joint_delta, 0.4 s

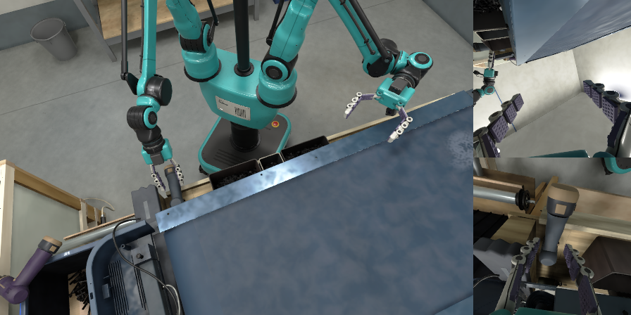R joints -14 21 132 13 66 -31, 578 14 95, 34 30 -89, -67 74 -1, 52. L joints 92 12 135 86 108 84, 263 515 307, 96 -28 -7, 28 96 7, 116. Torso joints 24. Camera 749 404 936, -37 -24 -90, -44 90 -6

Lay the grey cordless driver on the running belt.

R502525530504508488500 L501501501501501500500
